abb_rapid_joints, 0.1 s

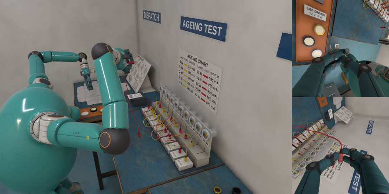R joints 85 86 -8 121 101 -74 16, 418 -176 552, 70 58 -42, 15 45 88, 6, tips 0 -11 144, 12 12 146, -12 12 146. L joints 70 113 -63 104 -41 77 -87, 360 395 230, -2 -51 -86, -3 -86 51, 0, tips 0 5 144, 12 -3 146, -12 -3 146. Torso joints 461. Base. Camera 36 -984 824, 44 78 -45, 86 -51 -3
T_ROB_R: MoveAbsJ [85.1,86.0,-7.6,121.3,100.8,-74.3,15.6], vmax, fine, tool0;
T_ROB_R: g_MoveTo 5.6;
T_ROB_R: Set_thumb [0.0,-10.8,144.1];
T_ROB_R: Set_index [11.5,11.7,145.9];
T_ROB_R: Set_middle [-11.5,12.3,145.9];
T_ROB_L: MoveAbsJ [70.3,113.1,-62.5,104.4,-40.5,77.4,-87.2], vmax, fine, tool0;
T_ROB_L: g_MoveTo 0.0;
T_ROB_L: Set_thumb [0.0,5.4,144.4];
T_ROB_L: Set_index [11.5,-2.8,145.9];
T_ROB_L: Set_middle [-11.5,-2.6,146.2];
Set_torso [460.6];
Set_base [0.0,0.0,0.0];

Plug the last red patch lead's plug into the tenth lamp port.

T_ROB_R: g_MoveTo 0.0;
T_ROB_R: Set_thumb [0.0,-1.5,140.3];
T_ROB_R: Set_index [11.5,4.8,142.9];
T_ROB_R: Set_middle [-11.5,4.1,142.7];
T_ROB_L: g_MoveTo 0.5;
T_ROB_L: Set_thumb [0.0,4.1,144.4];
T_ROB_L: Set_index [11.5,-2.5,145.1];
T_ROB_L: Set_middle [-11.5,-2.2,145.6];
Set_base [0.0,0.1,0.0];
